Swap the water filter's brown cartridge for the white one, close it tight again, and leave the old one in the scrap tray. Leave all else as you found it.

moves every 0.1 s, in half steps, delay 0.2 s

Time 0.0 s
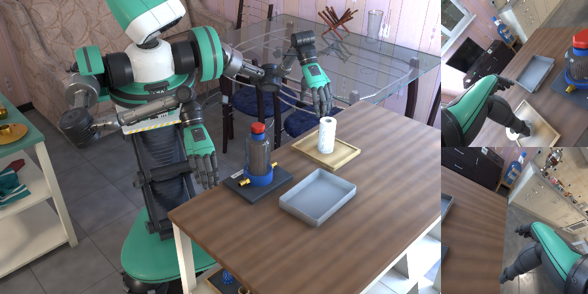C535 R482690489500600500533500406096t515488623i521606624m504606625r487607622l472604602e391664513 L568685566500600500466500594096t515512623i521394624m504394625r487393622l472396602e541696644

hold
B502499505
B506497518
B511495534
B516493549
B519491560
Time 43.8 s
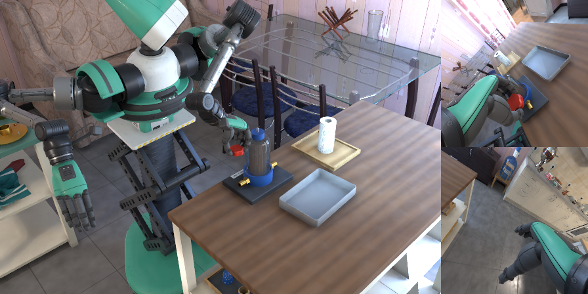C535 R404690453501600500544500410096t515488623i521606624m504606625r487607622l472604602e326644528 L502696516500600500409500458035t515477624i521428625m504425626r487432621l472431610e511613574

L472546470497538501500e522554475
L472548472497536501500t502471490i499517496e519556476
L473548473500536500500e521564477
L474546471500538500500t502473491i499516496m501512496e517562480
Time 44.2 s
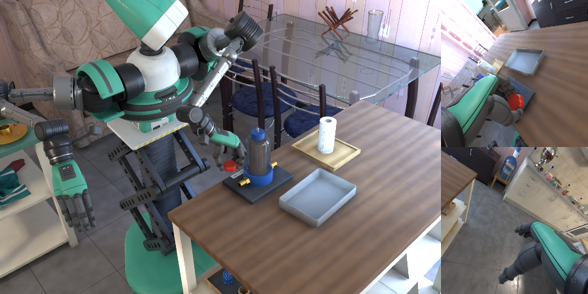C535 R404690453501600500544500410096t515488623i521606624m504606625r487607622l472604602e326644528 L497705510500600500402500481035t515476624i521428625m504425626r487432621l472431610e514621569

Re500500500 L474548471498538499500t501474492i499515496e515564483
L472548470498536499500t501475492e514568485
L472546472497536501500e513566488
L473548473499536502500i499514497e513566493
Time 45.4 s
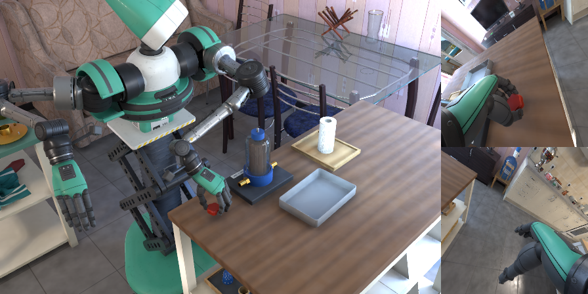C535 R404690453501600500544499410096t515488623i521606624m504606625r487607622l472604602e326643528 L482734496500600501410500544035t515477624i522428625m504425625r487432621l472431610e519658562

Lt501478494i499511498
Lt502473492i499513497m501510497
Lt503468489i499517496m501512497
Lt502474492i499514497m501510498
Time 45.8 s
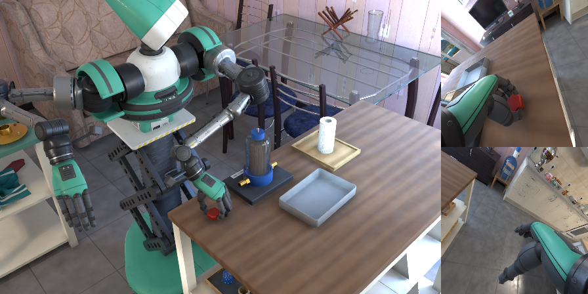C535 R404690453501600500544499410096t515488623i521606624m504606625r487607622l472604602e326643528 L482738495500600500410500544036t515478624i521428625m504426625r487432621l472431610e519662562

L502500501500496500500t500491498i500505499m500503499
Lt500501500i500499500m499500500r500499500l500499500e498514499
L500498500t500502500i500499500m500499500r500498500l500498500e503520504
L502492501501502498500t500502500i500498500m500498500r500497500l500497500e506518505
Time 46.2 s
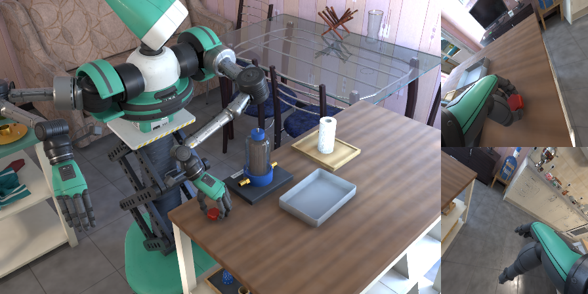C535 R404690453501600500544500410096t515488623i521606624m504606625r487607622l472604602e326643528 L482738495500600500410500543036t515477624i521428625m504425625r487432621l472431610e519662562

L503474504t500502500i500498500m500498500r500497500l500497500e510498507
L504454506500504500500t500507500i500494500m500495500r500493500l500493500e516478508
L506448510500510500500t500511500i500490500m500490500r500486500l500485500e524470514
L512456515500518500500t500513500i500488500m500488500r500485500l500484499e531472523
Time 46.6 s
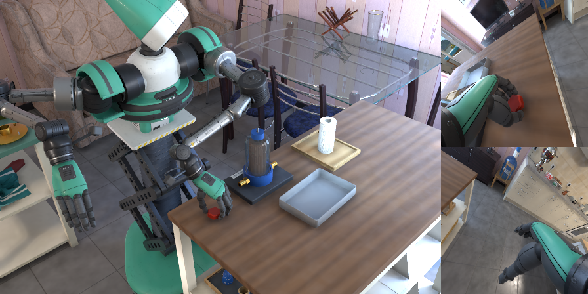C535 R404690453501600500544500410096t515488623i521606624m504606625r487607622l472604602e326644528 L483736496500600500410500544041t515480624i521425625m504423625r487430621l472428610e520665563

L521454520500526500500m500492500r500488500e543466535
L524454528500534500500m500497500e553464547
L527454531500538500500l500498500e555466555
L528452532502538501500e552466560
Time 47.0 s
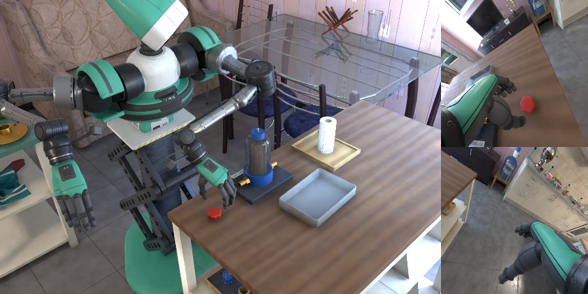C535 R404690453501600500544500410096t515488623i521606624m504606625r487607622l472604602e326643528 L486724499500600500418500557067t514494624i521413625m504411626r487413621l472411609e530656571

L528452532502536501500
L528452532500536500500
L528452532500538500500
L528454532502538501500
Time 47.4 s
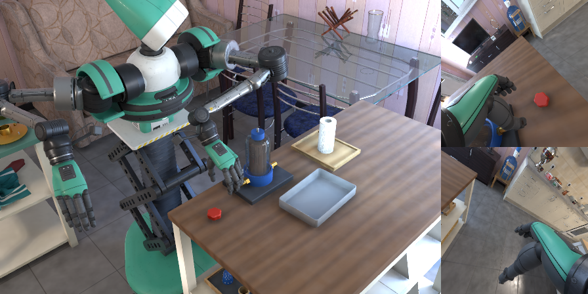C535 R404690453501600500544500410096t515488623i521606624m504606625r487607622l472604602e326644528 L491715505500600500435500576068t514495624i521412625m504411626r487412621l472409609e538651581

L528454532502536501500
L530454533501536503500e526480581
L528452532499538502500
L528452532500538500500
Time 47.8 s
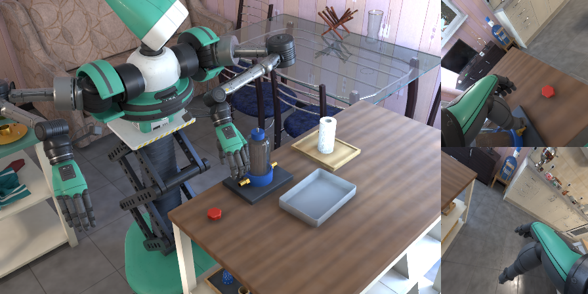C535 R404690453501600500544500410096t515488623i521606624m504606625r487607622l472604602e326644528 L498704513500600500461500592068t514495624i521412625m504411626r487412621l472409609e548646602

L528454532500536500500
L528452532500536500500
L528452532502538501500
L528454532502538501500
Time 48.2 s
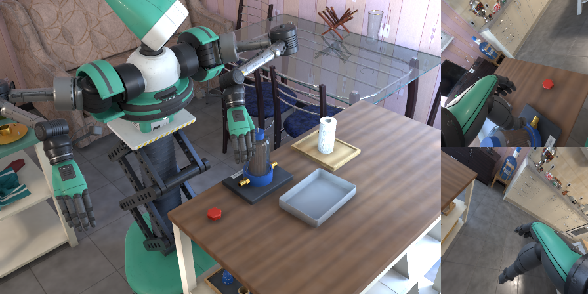C535 R404690453501600500544500410096t515488623i521606624m504606625r487607622l472604602e326644528 L504695519500600499485501599068t514495624i521412625m504411626r487412621l472409609e550644614

L528460530500534500500
L526466529500530500500
L521476524502524501500
L520482522502522501500
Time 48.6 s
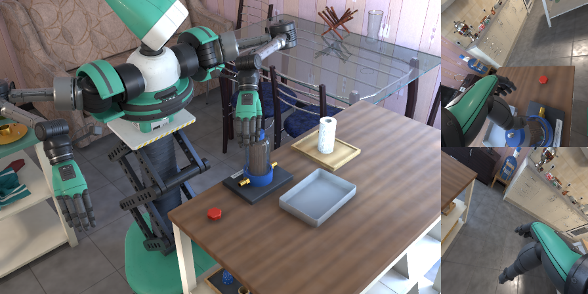C535 R404690453501600500544500410096t515488623i521606624m504606625r487607622l472604602e326644528 L511684527500600499514501599068t514495624i521412625m504411626r487412621l472409609e551645629

L526488529500526500500
L533490537500530500500
L535494538500530500500e494504538
L530496533500526500500e495506529
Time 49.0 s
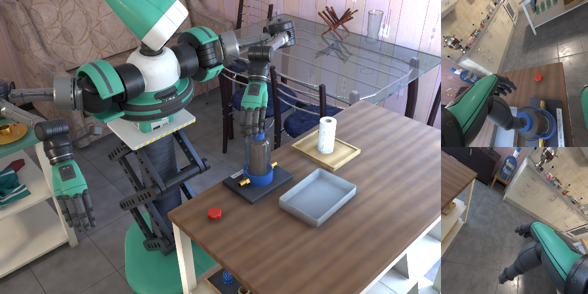C535 R404690453501600500544500410096t515488623i521606624m504606625r487607622l472604602e326644528 L516681533500600499533500594068t514495624i521412625m504411626r487412621l472409609e550648636

L517498520500516500500e497506514
hold
hold
hold
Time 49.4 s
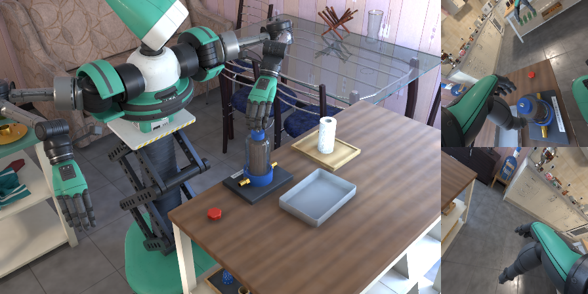C535 R404690453501600500544500410096t515488623i521606624m504606625r487607622l472604602e326644528 L521680539500600499547501588068t514495624i521412625m504411626r487412621l472409609e549649640

hold
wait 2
L502500501
hold
hold
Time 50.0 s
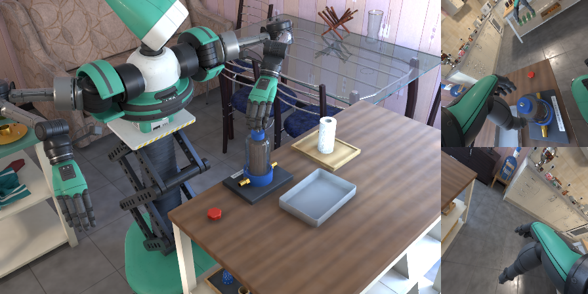C535 R404690453501600500544500410096t515488623i521606624m504606625r487607622l472604602e326644528 L521680539500600500547500588068t514495624i521412625m504411626r487412621l472409609e549648640

L500500500
hold
L498514499t501493500i500505500m500506500r500506500l500505500
L496538500t501488500i500511500m500511500r500511500l500511500
L496552500t500487500i500512500m500512500r500512500l500512500
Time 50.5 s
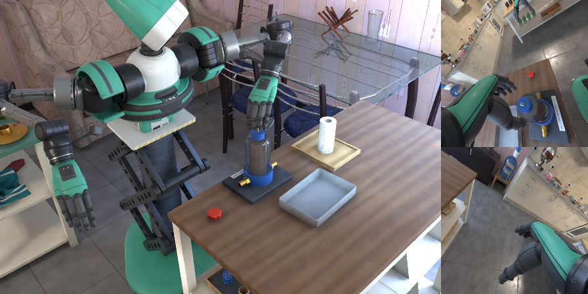C535 R404690453501600500544500410096t515488623i521606624m504606625r487607622l472604602e326644528 L521681538500600499547501588066t515494624i521413625m504412626r487413621l472411609e549649640

L496552500t500489500i500512500m500512500r500512500l500511500
L497538501t500490500i500510500m500511500r500510500l500506500
L500518500i500505500m500506500r500505500l500505500
L500504500t500496499i500503499m500503499r500505500l500506500
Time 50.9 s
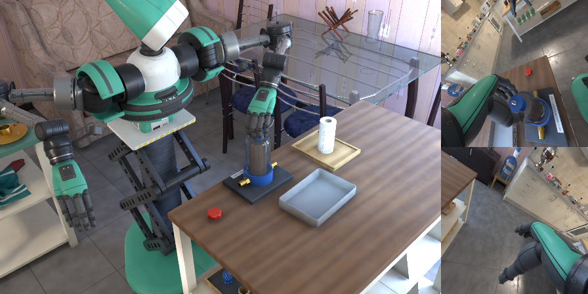C535 R404690453501600500544500410096t515488623i521606624m504606625r487607622l472604602e326644528 L520691538500600499547501588038t515480624i521428626m504426626r487428622l472425609e549652641

Lt502479494i499511497m501506497
Lt504464487i499519494m501511496
Lt504460484i499521494m501513496
Lt504460484i499524493m501516496r500501500l500501500
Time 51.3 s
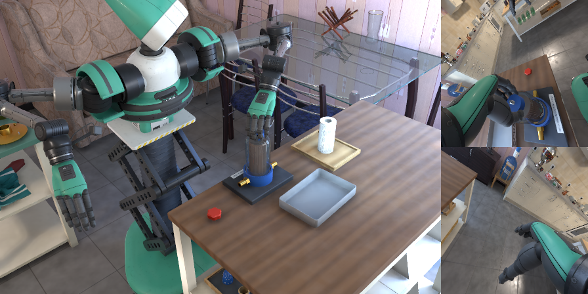C535 R404690453501600500544500410096t515488623i521606624m504606625r487607622l472604602e326644528 L520692538500600499547501588034t515477624i521429625m504427625r487433621l472431609e549652641

Lt503464486i499522493m501515495r500502500l500502500
Lt502471490i499518495m501514496
L500494500t502472491m500513496
L500480500t502476493i498515496m500512497
L500454500t501479494i498513497m500511497
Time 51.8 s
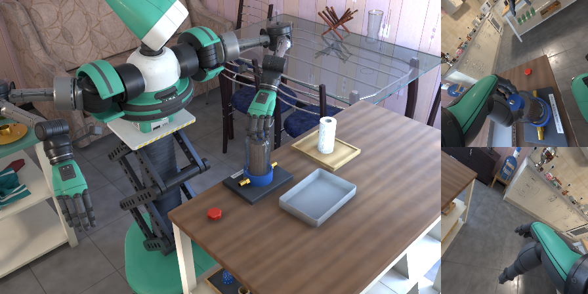C535 R404690453501600500544500410096t515488623i521606624m504606625r487607622l472604602e326644528 L520692538500600499547501588034t516477624i522430625m504427626r487435621l472433609e549652641

L500430500t501478494i498514497m501511497
L500414500t501480495i499512497m501510497e500468487
L500404500t501478494i499514497
L499398502t501475493i499515496m501511497
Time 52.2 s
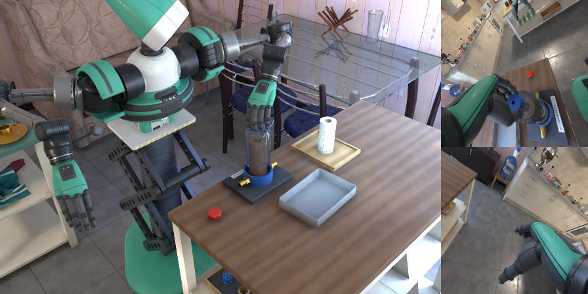C535 R404690453501600500544500410096t515488623i521606624m504606625r487607622l472604602e326644528 L520681538500600499547501588034t516477624i521430626m503427626r487435621l472433609e550650640

L497398501t501472492i499516496
L498402499t502469490i499519495m501514496r500502500l500502500
L500406496t501470490e496460469
L496420482503498499500t501471491i499518495
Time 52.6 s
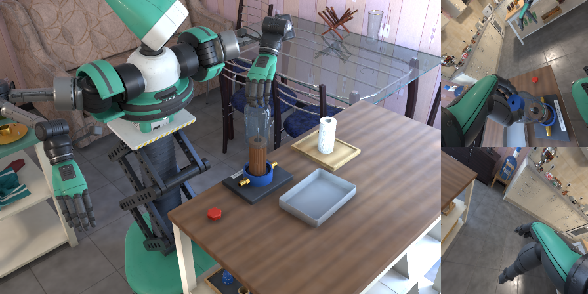C535 R404690453501600500544500410096t515488623i521606624m504606625r487607622l472604602e326644528 L520660538500600499547501588034t516477624i521430626m503427626r487435621l472433609e549643636

L490444461501494498500t501473491m501513496
L486478439500490500500t500475493i500515496m501512497
L482506421500486500500t500478494i500514497m501511497
L482536419500486500500t499480495i500513497
